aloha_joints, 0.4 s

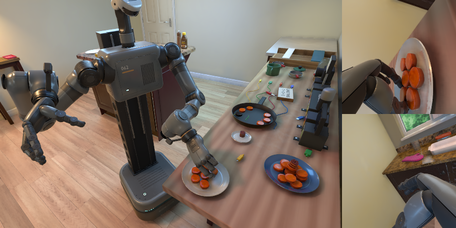R joints -11 53 48 131 -126 76 -85, 488 -390 292, 78 43 -46, 44 -89 -9, 96, tips 17 -13 122, 29 106 123, 6 107 125, -18 107 121. L joints 37 13 -51 91 -16 -78 20, 636 14 24, 40 51 -76, -85 51 -11, 15, tips 17 -24 123, 25 -69 125, 6 -44 68, -13 -41 60. Torso joints 619. Camera 953 -345 576, -71 44 -54, 56 82 -7
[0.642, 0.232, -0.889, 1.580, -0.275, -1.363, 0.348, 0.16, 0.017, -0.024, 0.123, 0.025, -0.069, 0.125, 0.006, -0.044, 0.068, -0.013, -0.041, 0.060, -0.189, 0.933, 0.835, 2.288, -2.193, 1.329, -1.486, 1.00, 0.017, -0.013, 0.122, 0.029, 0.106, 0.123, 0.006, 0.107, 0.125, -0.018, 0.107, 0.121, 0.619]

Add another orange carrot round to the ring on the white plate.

[0.641, 0.232, -0.887, 1.585, -0.274, -1.365, 0.346, 0.18, 0.017, -0.023, 0.124, 0.026, -0.070, 0.125, 0.006, -0.044, 0.068, -0.013, -0.041, 0.061, -0.190, 0.933, 0.835, 2.288, -2.193, 1.329, -1.486, 1.00, 0.017, -0.013, 0.122, 0.029, 0.106, 0.124, 0.006, 0.107, 0.125, -0.018, 0.107, 0.121, 0.619]
